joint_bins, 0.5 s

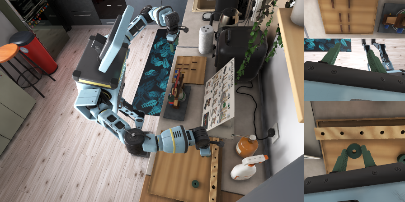R joints 115 43 -104 60 -85 71 12, 654 -401 973, 21 0 -98, 9 -100 2, 36. L joints 130 52 -86 105 107 -105 -144, 453 268 1155, 0 0 -100, -33 -94 0, 70. Torso joints 458. Base. Camera 570 -783 2028, -21 55 -81, 98 12 -17

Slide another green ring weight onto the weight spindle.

161 152 136 200 129 157 140 1 128 128 128 128 128 128 128 162 128 128 128 128
